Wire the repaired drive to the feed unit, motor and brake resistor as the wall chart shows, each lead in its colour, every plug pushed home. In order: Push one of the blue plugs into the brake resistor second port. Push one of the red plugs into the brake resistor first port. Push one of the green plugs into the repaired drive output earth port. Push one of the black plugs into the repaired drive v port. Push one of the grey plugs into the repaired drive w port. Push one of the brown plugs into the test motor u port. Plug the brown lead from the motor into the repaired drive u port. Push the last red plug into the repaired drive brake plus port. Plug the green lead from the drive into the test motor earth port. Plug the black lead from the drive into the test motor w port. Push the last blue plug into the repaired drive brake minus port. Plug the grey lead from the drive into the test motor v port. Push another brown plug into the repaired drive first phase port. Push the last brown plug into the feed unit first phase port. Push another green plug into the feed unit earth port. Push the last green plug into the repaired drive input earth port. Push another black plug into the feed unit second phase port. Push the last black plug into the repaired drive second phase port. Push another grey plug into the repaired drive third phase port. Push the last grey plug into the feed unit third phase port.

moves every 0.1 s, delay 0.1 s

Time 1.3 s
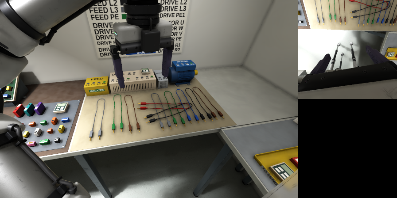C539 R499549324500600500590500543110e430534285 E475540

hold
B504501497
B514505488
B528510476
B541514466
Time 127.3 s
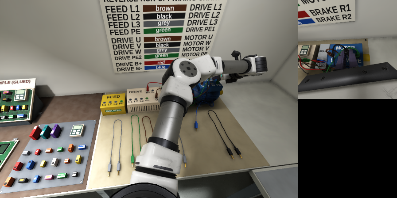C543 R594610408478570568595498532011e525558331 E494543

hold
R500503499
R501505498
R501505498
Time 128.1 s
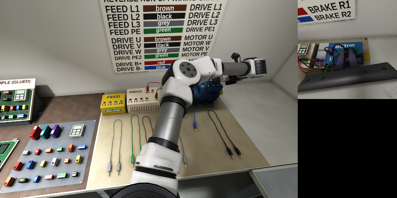C543 R594612407478570568595498532011e525560331 E494543

R500507500
R500506500499500500500
hold
hold
R500508500
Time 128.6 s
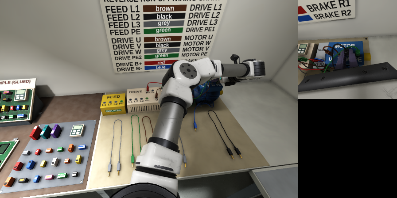C543 R594613407478569569595498532011e525560331 E494543

R500513500
R500516501498500500500
R500515501
R500517501
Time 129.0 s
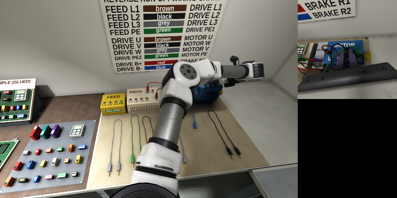C543 R594615408478569569595498532011e526562332 E494543

R500517502497500499500
R500516502
R500513501
R500509501498500500500
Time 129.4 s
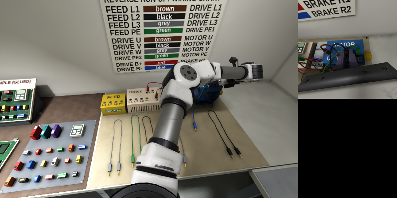C543 R594617408478569569594498533011e526562332 E494543

R500504500
R500501500499500500500
R501498499
R501498499500500500500
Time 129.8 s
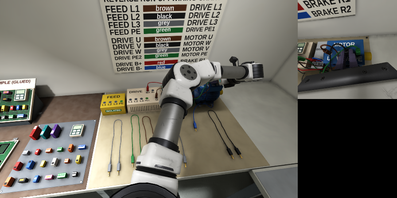C543 R594616407478570568594498533011e526562331 E494543

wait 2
R500498499500500500510
R500498499500500500509
hold
R500499499
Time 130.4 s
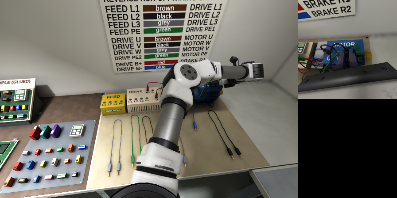C543 R594616407477570568594499533021e526561331 E494543

R501496495
R504486487
R505480478498501500500
R503480473494503499500
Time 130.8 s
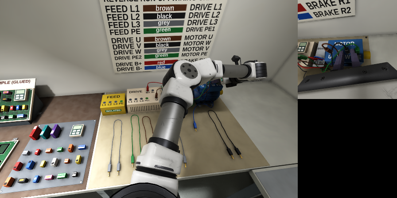C543 R595612403478570568595499533020e525557330 E494543

R497486473490505499516
R492495476486507499500
R489502480484508499500
R488505483484508499500
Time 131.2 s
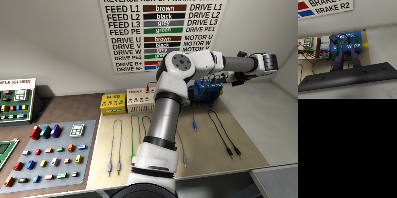C543 R594607392484580558597502524036e516553331 E494543

R487506483484508498500
R487507484483508498500
R487507484483508499500
R487507484484508499500
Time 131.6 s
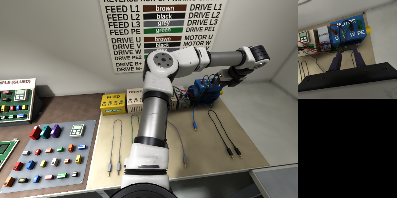C543 R588610385492592538599504511036e507555333 E494543

R487508484484508499500
R487511485484508499500
R487513484484507500500
R487514484483507501500
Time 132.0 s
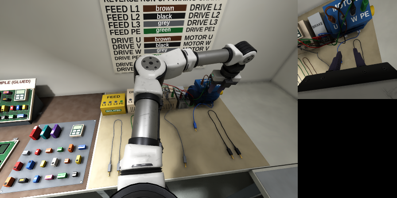C543 R583614378497599516600503498036e500559335 E494543

R486515484483508501500
R486518484484508501500
R486521484484508502500
R486523484484508502500
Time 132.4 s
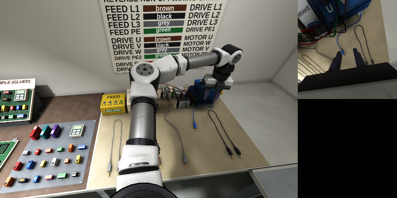C543 R577621371496600492599503486036e498567336 E494543

R486525483484508503500
R486527483484508504500
R486529484485508504500
R486531484485508504500
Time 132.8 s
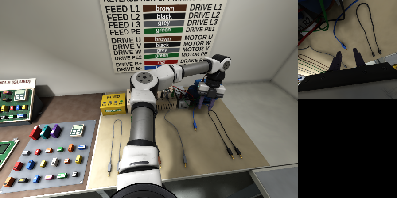C543 R571632363490595469596502473036e498576337 E494543

R487528486487508504500e508513501
R490523488489506503500e507505500
R493514492493504502500e504504500
Re501504500
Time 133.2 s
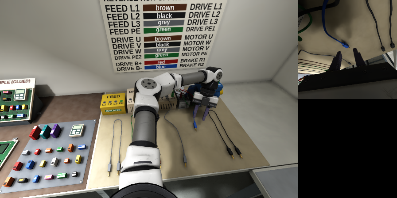C543 R566642358482587454593500463036e501580337 E494543

hold
hold
hold
R498504499500495500490
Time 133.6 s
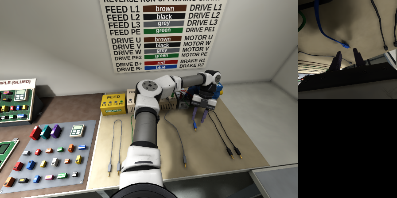C543 R565644357481586453593500462036e501581337 E494543

R497508498500490500500
R496510498500488500500
R496510498500489500500
R497514497500492500500
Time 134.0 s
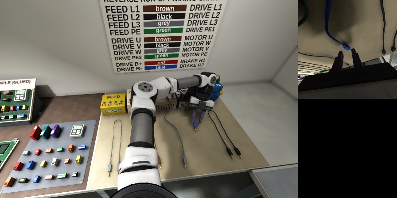C543 R564648357488586451597501477026e496584337 E494543

R499516496
R500511498
hold
R500500500
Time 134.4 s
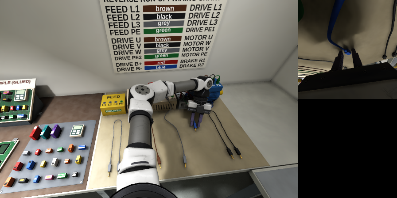C543 R564652356489586451598500480026e495586337 E494543

R500500500500500500474
R500500500
hold
hold
hold
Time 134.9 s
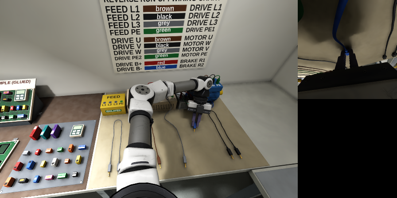C543 R564652356489586451598500480011e495586337 E494543

hold
R497485501503500499500
R494470502508500498500
R489459505512499497500
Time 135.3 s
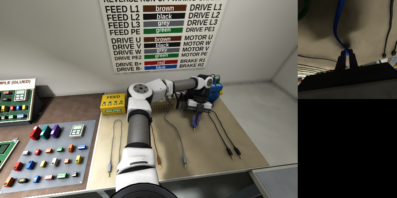C543 R562646356491589456598500480011e490582337 E494543

R486457507514499497500
R482460509516500497500
R479465510517500496500
R476470512517499496500
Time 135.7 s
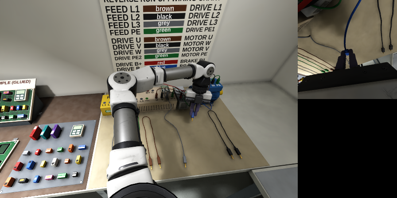C543 R555629359496597478598500481011e476568333 E494543

R474475513517499496500e464474482
R474479514517500496500
R474480515517500496500
R474481515518499496500
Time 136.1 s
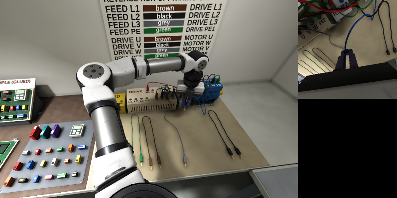C543 R543619365502600504598499481011e461558325 E494543

R473481515518499496500
R472483515517499496500
R471485517517499496500
R470489519518499497500
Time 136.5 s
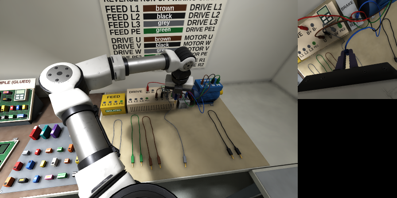C543 R531611372507595530598498483011e447554314 E494543

R468492521518500497500
R465498524518500496500
R462504527517499496500
R462509530517499496500
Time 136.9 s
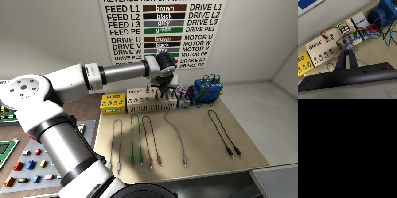C543 R516610382511584554599498483011e433558303 E494543

R465514533516500496500
R476521536513500497500
R488526537509499499500
R498525534505499500500
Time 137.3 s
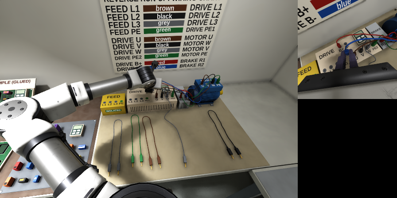C543 R505619397514571569598497483011e428569299 E494543

R503520530
R505511527
R505505524e512508515
R503501514
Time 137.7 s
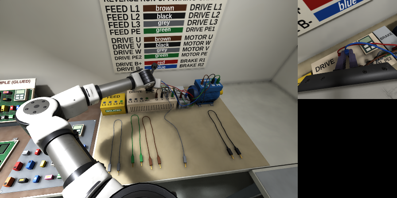C543 R507624409514570570599497483011e433574307 E494543

hold
R501499500
hold
hold
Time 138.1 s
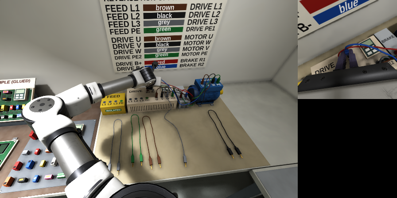C543 R507624410514570570599497483011e434574308 E494543

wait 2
R500502499
R501505499
R501506499500500501500
R500507499
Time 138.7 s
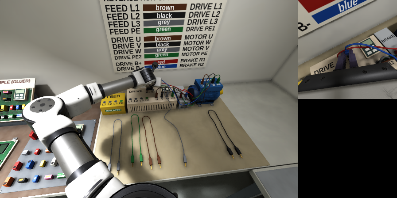C543 R507625410514570570599497483011e434575308 E494543

R500508500
R500508500
R500506500
hold
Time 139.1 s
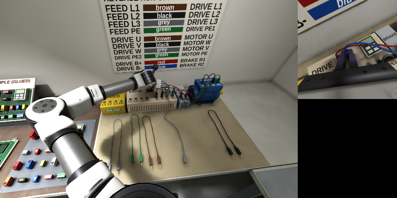C543 R507628410513570570599498483011e434576308 E494543

hold
hold
R501506500
R501511501499500500500
R501514501
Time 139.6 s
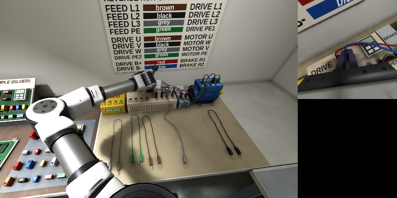C543 R507629410513570570599499483011e434577308 E494543

R501514502498500500500
R501514502
R501513502
hold
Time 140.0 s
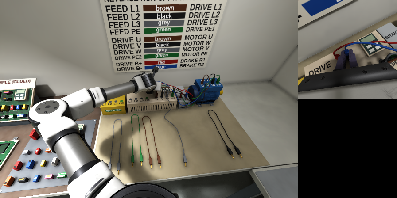C543 R507631411513570570599499483011e434578309 E494543

hold
R501509501
R501504501499500499500
R501501500
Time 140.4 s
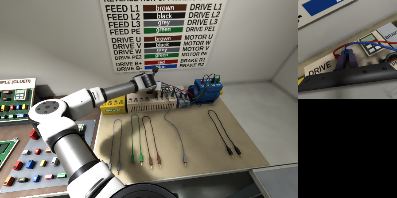C543 R507630410513570570599499484011e434578308 E494543

R501498500
hold
hold
R501498500501501500510
R501498500501501500509
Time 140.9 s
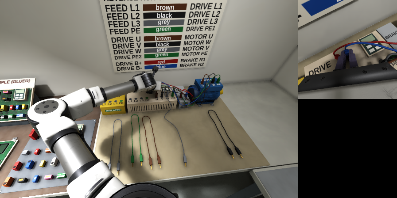C543 R507630410513570570599498484011e434577308 E494543

hold
R500498500500500499500
hold
hold
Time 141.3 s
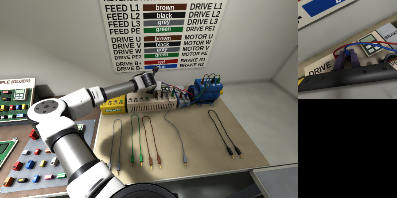C543 R507630410513570570599498483020e434577308 E494543

R500499498
R498491490
R497481481
R497478475498500500500
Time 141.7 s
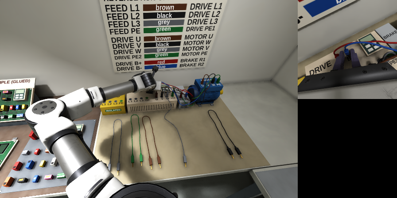C543 R507627407514570570599498483020e432574305 E494543

R500481471494500501506
R505487468490499502500e499480495
R510494467486499502500e504482501
R512499468483499502500e509483506
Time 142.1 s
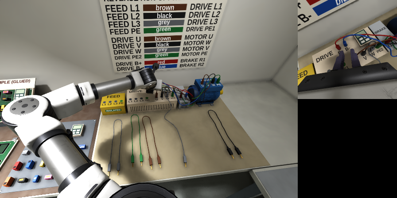C543 R508621394511577563599498484026e431567302 E494543

R514502469482499503500e512486510
R514502470482499503500
R513503470482498503500
R514503470482498503500
